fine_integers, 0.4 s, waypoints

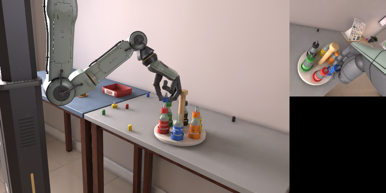R 437 -108 191, 2 -1 -100, 76 -65 2, 20, tips 19 34 148, 30 73 150, 8 74 149, -13 51 68. Base. Camera -277 -937 561, 56 77 -32, 82 -58 4
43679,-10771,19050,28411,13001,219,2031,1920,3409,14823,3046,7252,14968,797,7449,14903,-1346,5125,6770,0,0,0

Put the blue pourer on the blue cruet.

45927,-16087,16046,27521,14681,319,574,2328,6798,13602,2748,5446,14284,724,5883,14228,-1342,5043,6840,-5,2,-4
